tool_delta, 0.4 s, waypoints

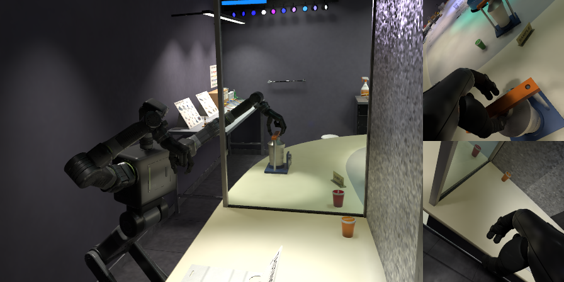R -140 440 1388, 0 100 0, 97 0 -23, 28, tips 15 25 125, 24 68 126, 6 68 125, -10 40 66, -21 40 59. L 334 453 2023, 2 100 -1, -95 2 31, 38, tips 15 -20 124, 24 -73 125, 6 -73 125, -10 -40 66, -21 -39 59. Base. Camera 663, -1 23 97, 100 5 0

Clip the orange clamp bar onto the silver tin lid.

R500500500500500500499t500500500i500500500m500500500r500500500l500500500 L522508466500500503542t500521500i500479500m500478500r500500500l500500501 B500500500
